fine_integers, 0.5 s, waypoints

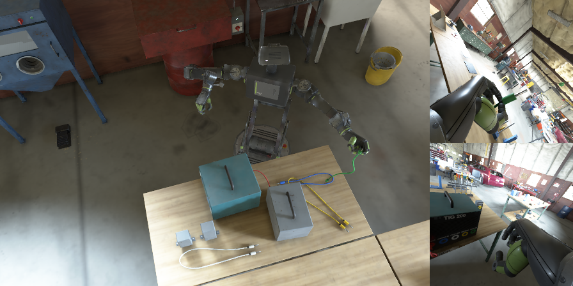R 403 -300 338, 34 24 -91, 91 -34 25, 16, tips 17 25 106, 17 68 107, 6 44 74, -10 40 66, -22 39 59. L 553 575 555, 99 16 -4, 16 -99 0, 0, tips 18 -36 106, 19 -53 108, 7 -45 63, -10 -43 56, -21 -41 51. Base. Camera 1492 265 2040, -46 -22 -86, -35 94 -6
40275,-30027,33783,24714,18024,6692,1564,1712,2527,10616,1734,6786,10736,604,4396,7440,-968,4002,6618,-2150,3897,5934,55262,57478,55503,-21763,-1751,-20932,0,1752,-3577,10573,1895,-5328,10755,651,-4525,6303,-977,-4269,5615,-2148,-4149,5084,0,0,0

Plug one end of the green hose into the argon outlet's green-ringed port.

40271,-29995,33800,24713,18022,6698,1651,1740,2512,10703,1750,6861,10754,602,4432,7501,-969,4004,6600,-2136,3893,5920,55338,57388,55490,-21762,-1752,-20929,0,1966,-5350,9494,2290,-3649,9573,653,-4449,6376,-998,-4248,5583,-2109,-4148,5078,17,-4,-3
